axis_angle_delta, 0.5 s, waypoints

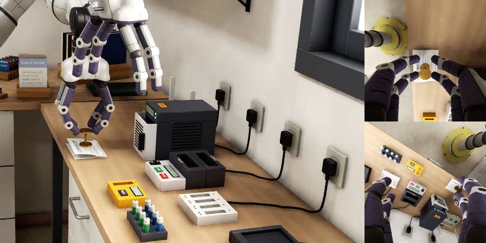R 646 -234 317, 0 0 -100, -72 69 0, 202, tips 29 -117 235, 29 116 235, -29 116 235, -29 -116 235. L 549 80 77, 0 2 -100, 96 27 1, 33, tips 29 29 235, 29 -29 234, -29 -32 235, -29 32 235. Camera 652 -1809 689, 11 95 -30, 99 -9 7

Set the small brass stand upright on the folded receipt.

right position: 0.0 0.0 0.0; index: 0.0 0.0 0.0; middle: 0.0 0.0 0.0; ring: 0.0 0.0 0.0
left position: -0.2 0.0 -1.8; rotation: -0.99 0.10 -0.01 0.8; gripper: 3.3; thumb: 0.0 0.0 0.0; index: 0.0 0.0 0.0; middle: 0.0 1.9 -0.6; ring: 0.0 -1.9 -0.6
